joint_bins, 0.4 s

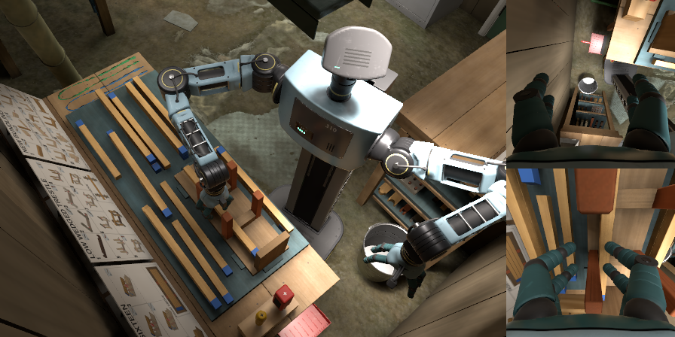R joints 86 48 -97 116 81 -82 -98, 417 -151 168, 3 -1 -100, -97 23 -3, 38, tips 19 -27 131, 19 27 131, -19 27 131, -19 -27 131. L joints 27 115 -10 123 -61 93 -68, 331 381 372, 0 0 -100, -5 -100 0, 112, tips 19 66 131, 19 -66 131, -19 -66 131, -19 66 131. Torso joints 804. Base. Camera 821 243 1414, -42 -27 -87, -61 79 5

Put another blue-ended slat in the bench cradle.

127 82 130 23 137 130 69 88 128 128 128 128 128 128 128 128 128 128 128 128 129 128 128 128 129 128 128 255 128 128 128 128 128 128 128 128 128 128 128 128 127 128 128 128
